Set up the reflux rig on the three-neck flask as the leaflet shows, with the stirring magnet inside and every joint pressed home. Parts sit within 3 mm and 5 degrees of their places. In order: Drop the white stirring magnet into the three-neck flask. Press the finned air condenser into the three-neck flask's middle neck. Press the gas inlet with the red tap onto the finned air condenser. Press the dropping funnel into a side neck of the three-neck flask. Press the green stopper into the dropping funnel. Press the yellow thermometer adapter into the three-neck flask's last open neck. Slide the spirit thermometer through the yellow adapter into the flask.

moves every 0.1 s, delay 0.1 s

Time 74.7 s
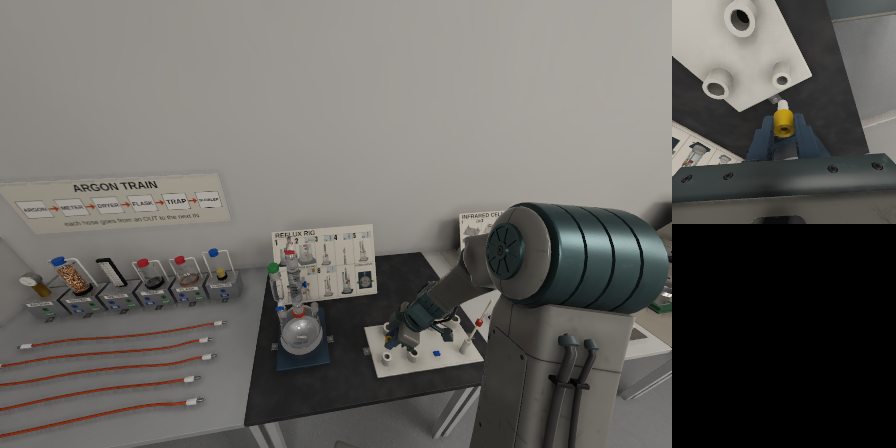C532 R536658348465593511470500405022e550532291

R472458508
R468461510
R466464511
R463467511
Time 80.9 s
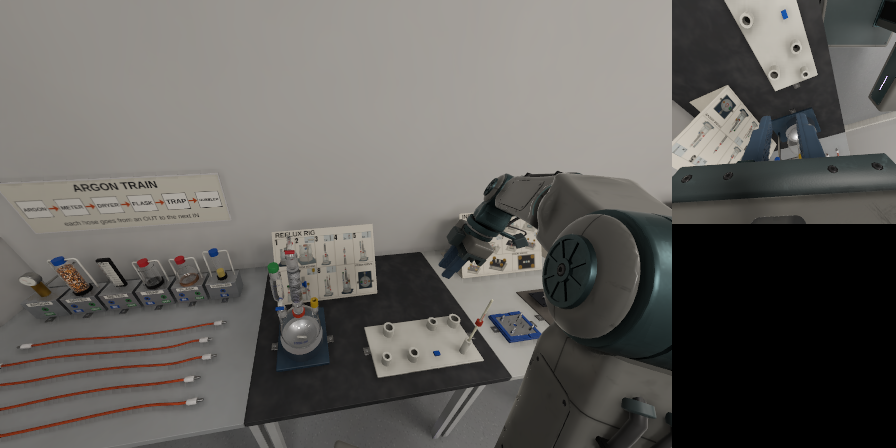C532 R572601359470595506482500402028e552528277

R553505494500497498500
R552513494
R548521494500498499500
R538532496
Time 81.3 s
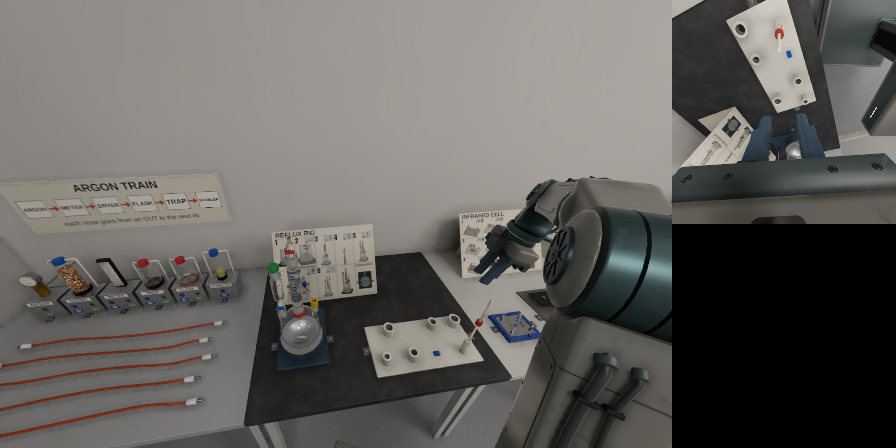C532 R594605356472596504486500401028e558531284

R527540498500499499500
R513542499
R503539499
R498537499
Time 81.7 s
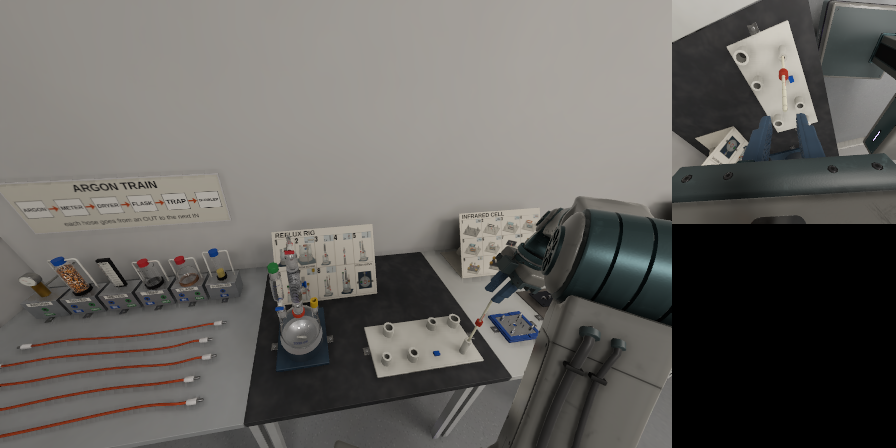C532 R604623355472596504487500401028e566536292

R498536500
R499532500
R500525499
R500513499
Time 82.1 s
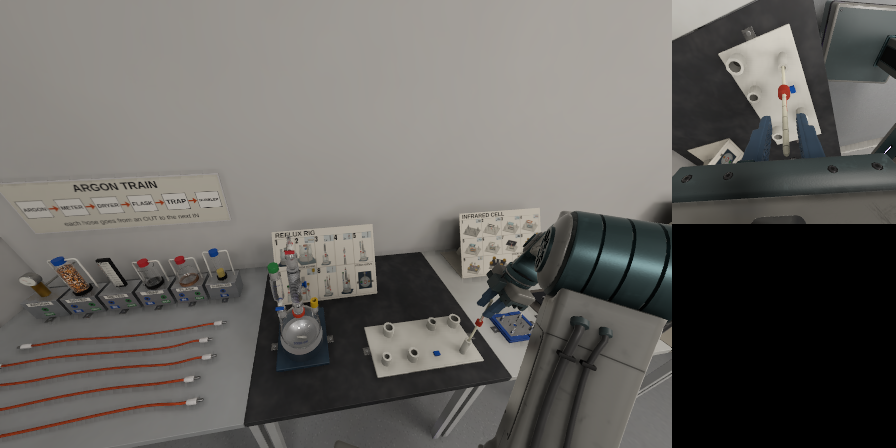C532 R604637355472596504487500401028e569539296

R500504500
hold
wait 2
R501500500500500500472
hold
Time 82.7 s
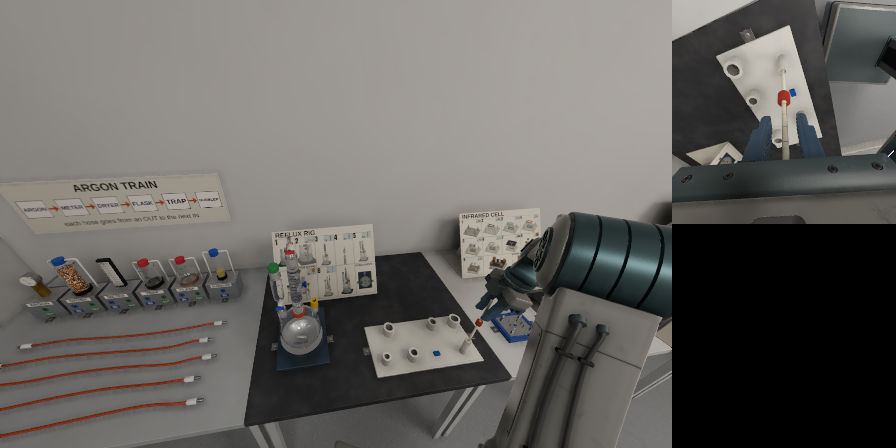C532 R604638355472596504487500401028e569539296

hold
hold
R500498500500500499500
R500487500
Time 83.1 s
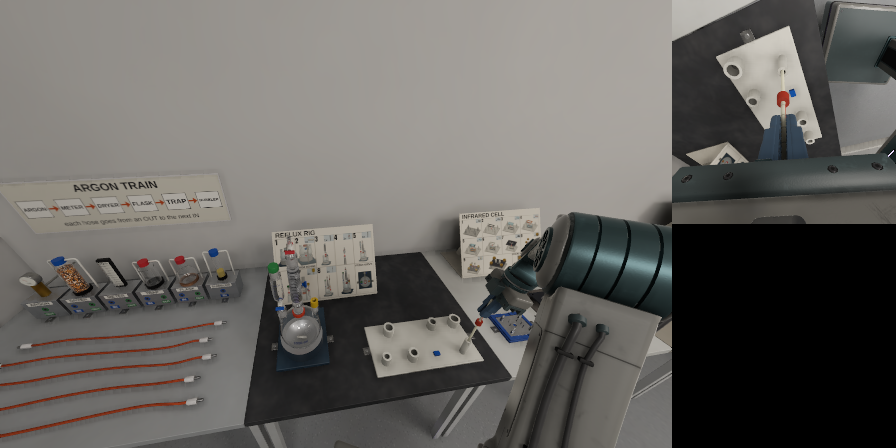C532 R604638355472596504487500401005e569539296

R501474500
R501464500e491492490
R501459500e490492490
R500456501
